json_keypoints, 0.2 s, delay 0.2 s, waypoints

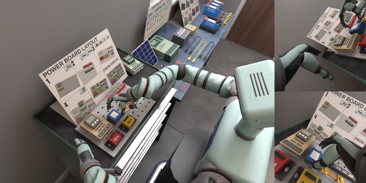R 501 92 90, -3 36 -93, 100 1 -3, 61, tips 13 2 105, 18 76 105, 4 76 105. L 471 329 136, 42 -8 -91, -82 41 -41, 77, tips 13 6 105, 18 -84 106, 3 -84 106. Base. Camera 221 463 830, 28 -56 -78, -83 -55 10
{"right": {"points": [504.7, 49.4, 201.8, 460.2, 91.6, 91.0, 541.1, 92.8, 88.5], "thumb": [12.7, 2.5, 104.8], "index": [18.1, 76.3, 105.4], "middle": [3.8, 75.7, 105.2]}, "left": {"points": [420.6, 339.1, 244.9, 430.8, 349.2, 116.2, 510.3, 309.6, 156.3], "thumb": [12.7, 5.7, 104.7], "index": [17.6, -84.4, 105.8], "middle": [3.1, -84.4, 105.5]}, "base": [0.0, 0.0, 0.000]}

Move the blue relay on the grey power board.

{"right": {"points": [512.3, 46.8, 192.0, 465.2, 92.6, 83.6, 546.9, 94.3, 79.7], "thumb": [12.7, 2.6, 104.8], "index": [18.1, 76.5, 105.3], "middle": [3.8, 75.9, 105.2]}, "left": {"points": [420.8, 338.8, 245.3, 430.4, 348.7, 116.6, 510.1, 309.8, 156.2], "thumb": [12.7, 5.8, 104.9], "middle": [3.1, -84.6, 105.5]}, "base": [0.1, 0.5, 0.000]}
